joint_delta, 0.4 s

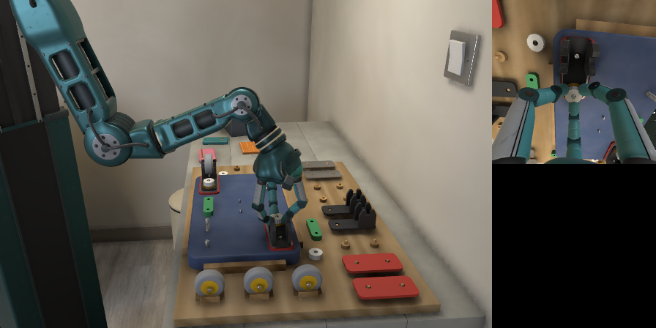R joints -36 11 100 -15 -74 -158, 437 226 876, 0 0 -100, -97 -23 0, 19, tips 0 -18 151, 14 8 150, -16 10 151. Torso joints 737. Base. Camera 826 -433 1323, -53 75 -40, 82 57 -1

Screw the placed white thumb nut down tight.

R461531456345404761485t500525485i470483477m532481476 B500500500
